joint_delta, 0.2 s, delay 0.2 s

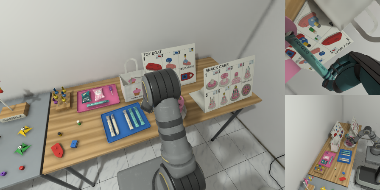R joints -3 35 -8 123 43 -69 -102, 522 -192 230, 17 -99 -1, 99 17 -2, 16, tips 13 24 105, 18 53 105, 4 53 106. Torso joints 565. Base. Camera 14 133 775, 63 -22 -75, -33 -94 0

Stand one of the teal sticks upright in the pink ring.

R500528501491498487514485t500505499i500498499m500498499 B500500500
